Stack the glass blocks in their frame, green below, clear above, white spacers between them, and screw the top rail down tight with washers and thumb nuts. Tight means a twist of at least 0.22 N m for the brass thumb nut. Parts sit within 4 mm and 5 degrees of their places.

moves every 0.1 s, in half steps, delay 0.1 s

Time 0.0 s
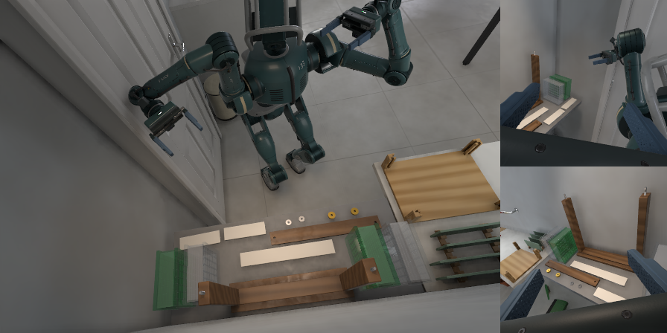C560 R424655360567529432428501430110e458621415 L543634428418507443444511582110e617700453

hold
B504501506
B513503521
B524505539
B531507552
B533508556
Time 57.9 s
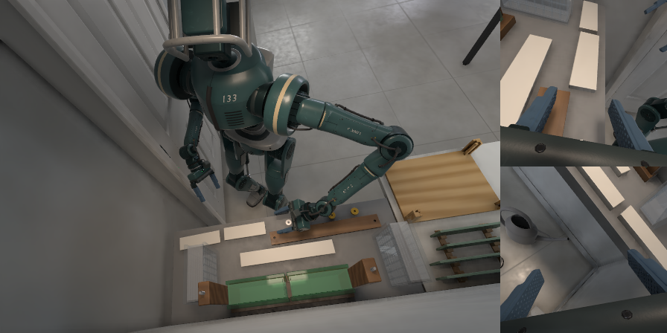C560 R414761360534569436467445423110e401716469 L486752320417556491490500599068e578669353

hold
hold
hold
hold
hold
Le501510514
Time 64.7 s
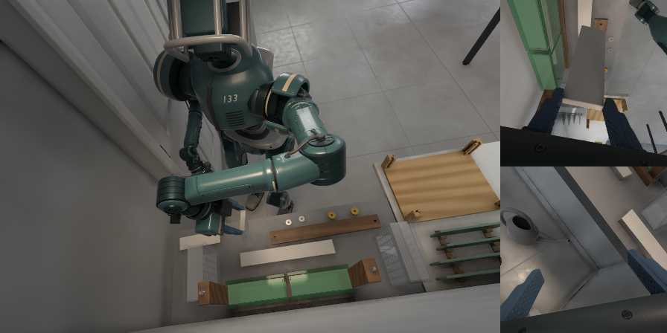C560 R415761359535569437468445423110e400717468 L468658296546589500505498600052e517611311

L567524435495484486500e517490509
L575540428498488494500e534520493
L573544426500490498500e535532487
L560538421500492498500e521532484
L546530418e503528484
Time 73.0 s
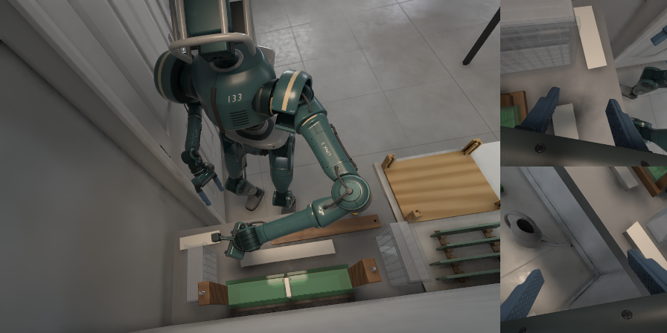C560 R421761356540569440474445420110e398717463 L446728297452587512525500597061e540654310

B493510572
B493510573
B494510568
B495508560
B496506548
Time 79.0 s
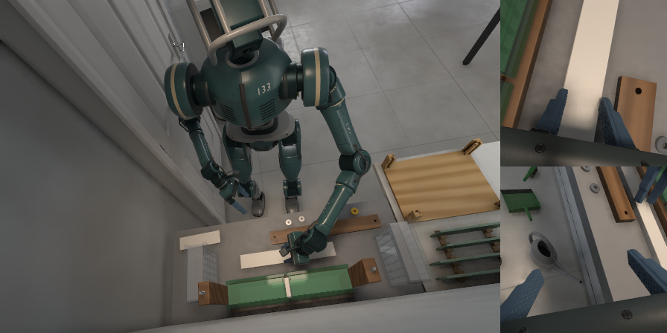C560 R454761347558569458504445416110e394717439 L491763291451587494489500599042e558704357

L500482500500500500517
L500486500
L500490500
L501494498
hold
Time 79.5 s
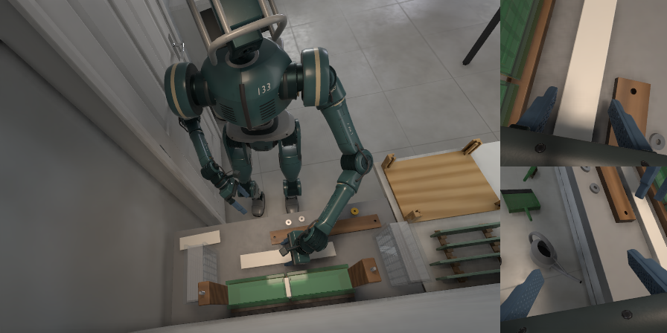C560 R454761347558569458504445416110e394717439 L491760291451587494489500599067e559703357

L500500500
hold
L500502500
L501514498
L500528496
L501532498
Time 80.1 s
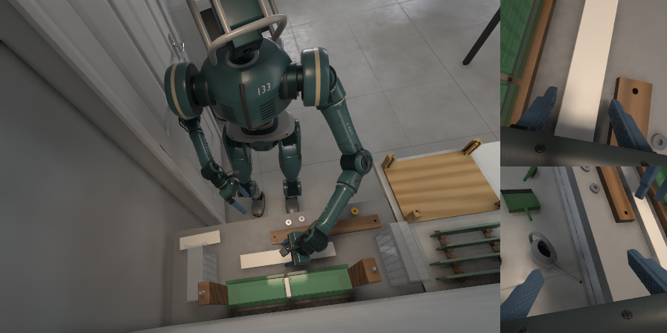C560 R454761347558569458504445416110e394717439 L491761290451587494489500599067e559703357

L501528498
L500516500
hold
hold
L500500500500500500473
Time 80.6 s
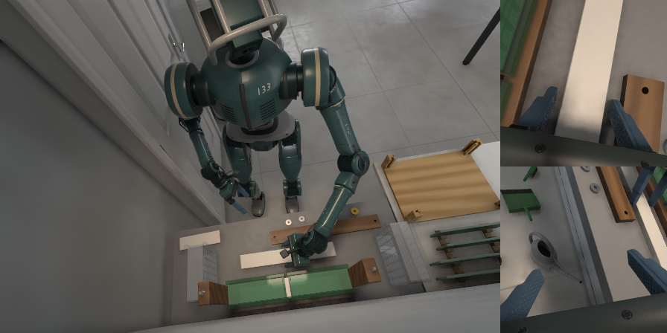C560 R454761347558569458504445416110e394717439 L491766290450587494489500599067e557704357

hold
L500500500
hold
hold
hold
L500466500
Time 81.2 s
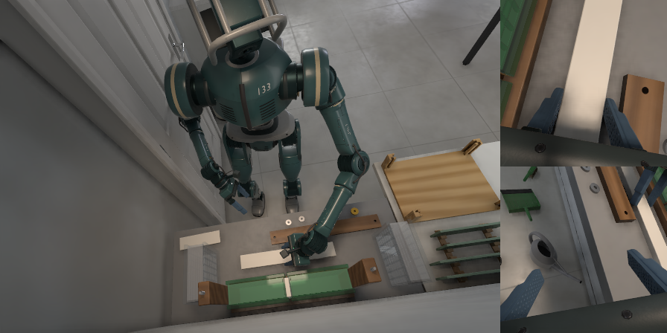C560 R454761347558569458504445416110e394717439 L491766290450587494489500599053e557704357

L499428502501500498500
L497402503500500496500
L496398509500500494500e520476486
L494396510501500492500
L494396510502500490500
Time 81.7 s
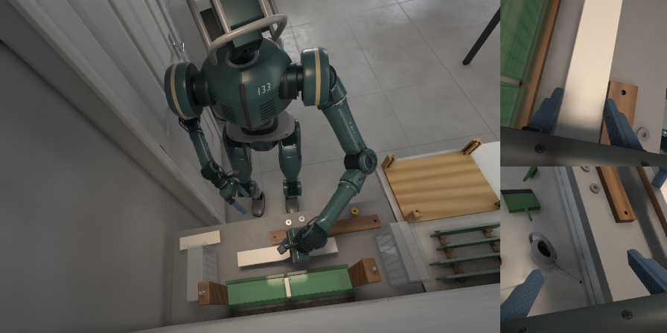C560 R454761347558569458504445416110e394717439 L491748291453588494488501599053e562700355

L492394510502500490500
L495396509503500493500
L496394505502500494500
L495396502501500492500
L493396495501502492500
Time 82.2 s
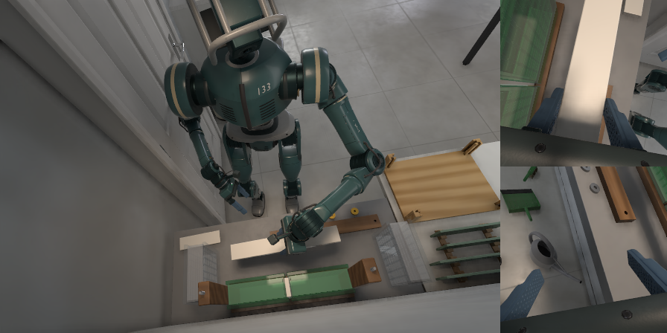C560 R454761347558569458504445416110e394717439 L489721294460592495488500599053e563690347

L496402483502502490500
L500426451502500488500e458450454
L502454422502500488500
L504476405502500490500
L506488406498500493500
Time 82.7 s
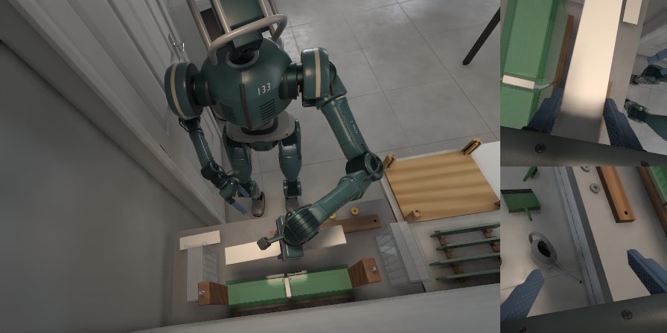C560 R454761347558569458504445416110e394717439 L489699285470595497489500599053e554677336

L508498411
L509504416
L509514433497498501500
L505522453498498506500
L504524474497500507500
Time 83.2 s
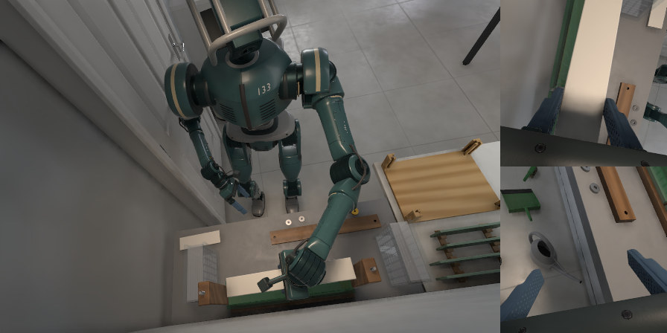C560 R454761347558569458504445416110e394717439 L491699263472596497488500599053e541665329

L502520488497500507500
L501512496
L500504500
hold
hold
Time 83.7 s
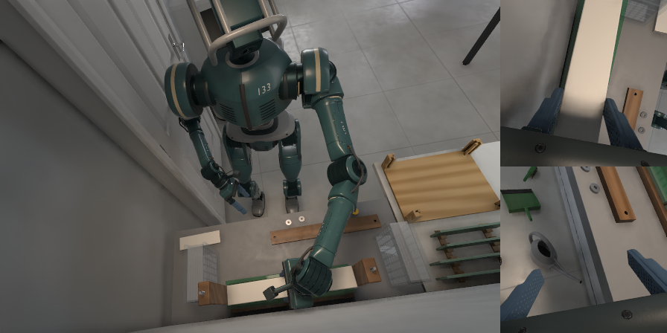C560 R454761347558569458504445416110e394717439 L491703259468594496488501599053e540666329

hold
hold
L500512500500500506500
L499524502499500513500
L501530503499500515500
L501526503498500512500
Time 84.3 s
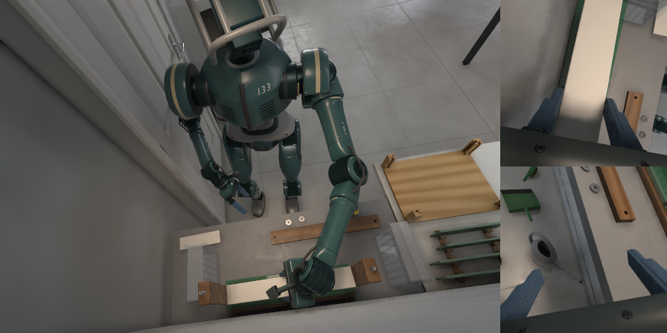C560 R454761347558569458504445416110e394717439 L491706260462593495488500599053e541669329

L499524502498500512500
L500522500500500511500
L501516498501500509500
L500514500499500508500
L500512500497500507500
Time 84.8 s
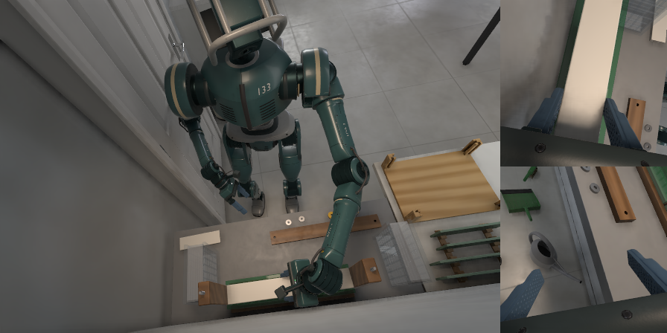C560 R454761347558569458504445416110e394717439 L491712260454588495488500599053e544674332

L502510501500500506500
L499508502
L500506500499500502500
hold
L500502500
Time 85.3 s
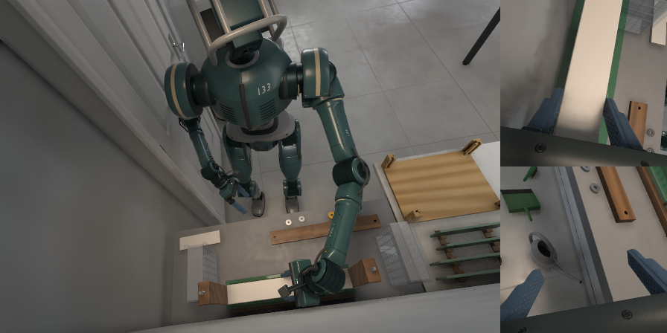C560 R454761347558569458504445416110e394717439 L491714260450587494488500599053e545676333

hold
hold
L500502500500500500517
hold
hold
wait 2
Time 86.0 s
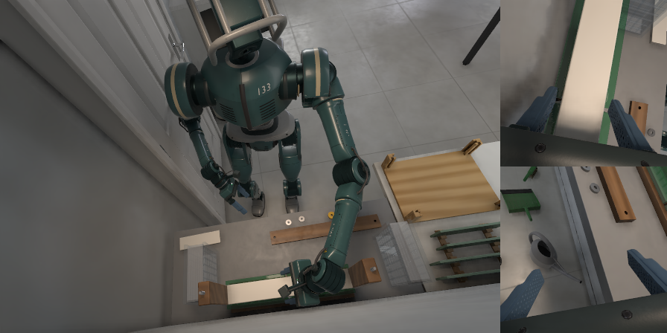C560 R454761347558569458504445416110e394717439 L491714260450587494488500599070e546676333

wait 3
L505464504499500502500
L504428512500498504503
L480414529498492512500e527504508
L450424547495488518506
L434430556496488522500
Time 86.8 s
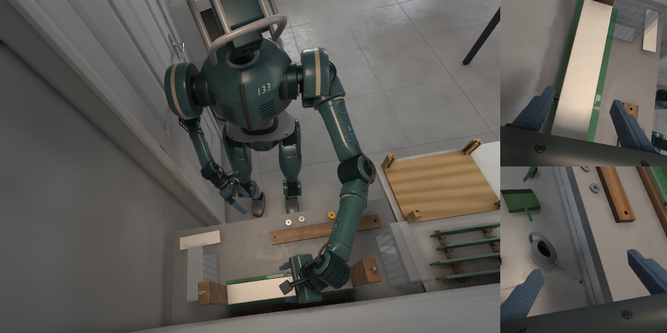C560 R454761347558569458504445416110e394717439 L490702263447584492486501599073e549676333

L428428560494488526503
L430428561494486526500
L438426562494484526504
L456420560494482528500
L480416559494478528504e516522519
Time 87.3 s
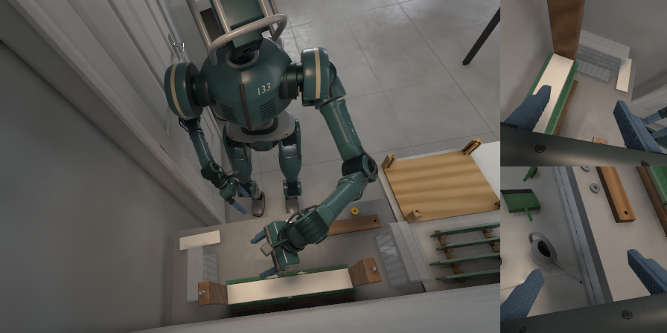C560 R454761347558569458504445416110e394717439 L472683279432571480473502596083e554683338

L519418550493476523500
L556428539494474517500
L587442525496476511500
L601454515497480507504
L609464507499480504500
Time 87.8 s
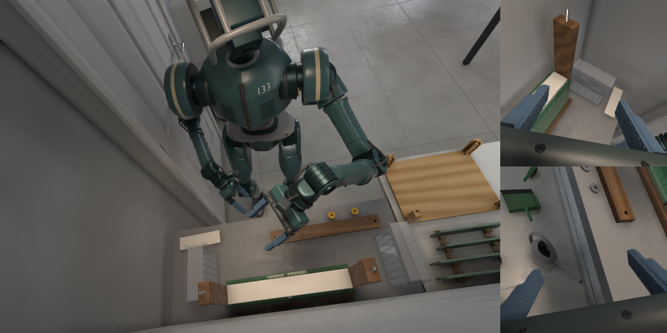C560 R454761347558569458504445416110e394716439 L480664291427556460452501588087e565685345

L612472504499480504500
L612478504501480503500e564494552
L616484506502478501505e560494557
L616498506502474501500
L617510508504472500500
